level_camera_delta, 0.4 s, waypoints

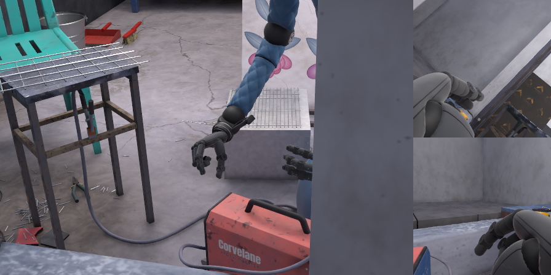R -37 825 1398, 0 66 -75, -83 -42 -37, 26, tips 17 17 123, 26 76 125, 6 44 75, -13 40 67. L 199 650 1175, -63 -5 78, 75 24 62, 96, tips 17 13 122, 29 -106 123, 6 -107 125, -18 -107 121. Camera 1088, -3 46 89, 100 5 0

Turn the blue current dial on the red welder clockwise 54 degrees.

R496536439535484515501t500500500i500500500m500500500r500500500 L500500500500500500500
